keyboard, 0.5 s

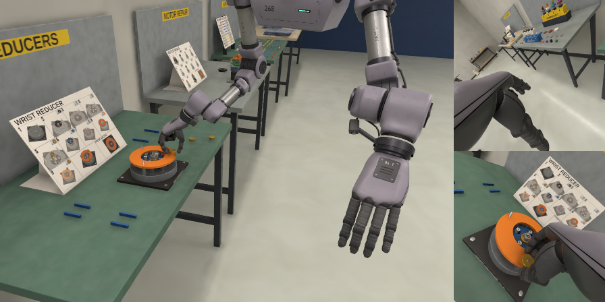R -198 596 1151, 0 100 1, -100 0 1, 32, tips 15 23 124, 23 70 126, 5 70 125, -11 40 66, -27 38 59. L 251 392 474, 0 100 0, 57 0 82, 96, tips 15 12 123, 26 -105 124, 5 -106 125, -16 -106 122, -40 -102 103. Base. Camera 692, 1 46 89, 100 -3 0

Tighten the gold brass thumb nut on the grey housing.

R> d1 x9 thumb 0 6 0 index -1 -6 0 middle 0 -6 0
